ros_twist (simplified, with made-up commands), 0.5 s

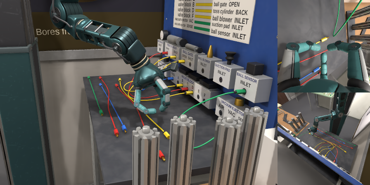R 301 -240 64, 20 -56 -80, -69 -67 29, 22, tips 0 -19 136, 17 10 136, -17 10 136. Base. Camera 55 -895 375, 25 91 -34, 97 -26 1

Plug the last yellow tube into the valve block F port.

twist: {linear: {x: -0.007, y: -0.004, z: -0.033}, angular: {x: 0.02, y: 0.02, z: -0.19}}
gripper: {position: 0.022}
thumb: {thumb_x: 0.000, thumb_y: 0.000, thumb_z: 0.000}
index: {index_x: 0.000, index_y: 0.000, index_z: 0.000}
middle: {middle_x: 0.000, middle_y: 0.000, middle_z: 0.000}
cmd_vel: {linear: {x: 0.000, y: 0.000}, angular: {z: 0.000}}
